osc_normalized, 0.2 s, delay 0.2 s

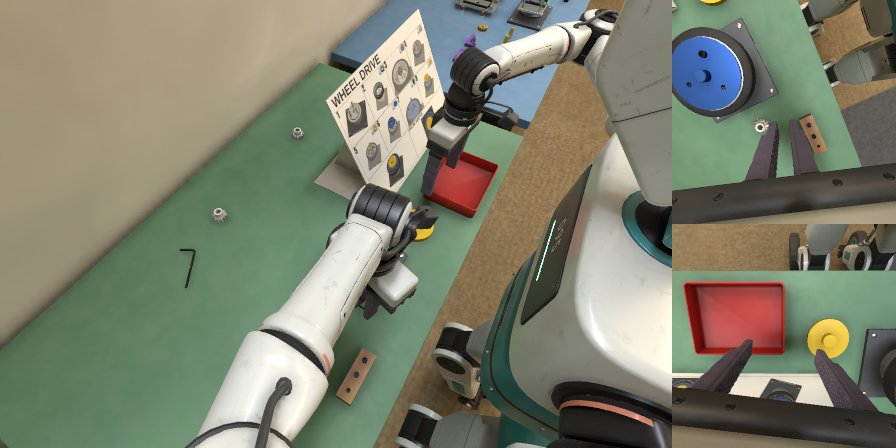R 340 -271 94, 0 0 -100, 17 98 0, 95. L 338 98 122, 0 0 -100, -95 32 0, 17. Base. Camera 254 344 730, 28 -49 -82, -86 -50 0

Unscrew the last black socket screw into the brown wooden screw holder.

[0.000, 0.000, 0.000, 0.000, 0.000, 0.000, -0.48, 0.083, -0.190, 0.013, 0.000, -0.002, -0.568, 0.74, 0.000, 0.000, 0.000]
